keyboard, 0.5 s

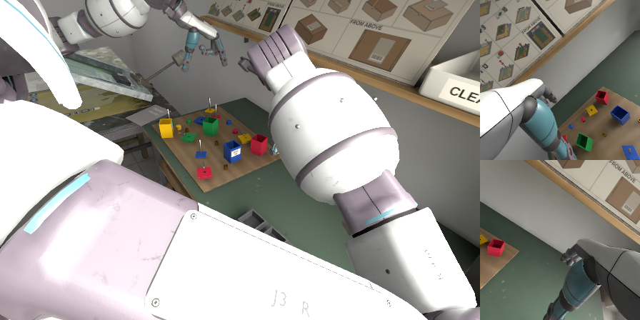R 153 355 522, 0 100 0, 83 0 56, 119, tips 21 -14 152, 30 130 154, 6 130 155. L -113 294 886, -1 100 6, -92 2 -40, 86, tips 21 14 152, 22 -129 153, 8 -55 93. Base. Camera 1395, 2 63 78, 100 -3 0

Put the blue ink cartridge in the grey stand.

L> d12 f31 s24 i2 e9 j1
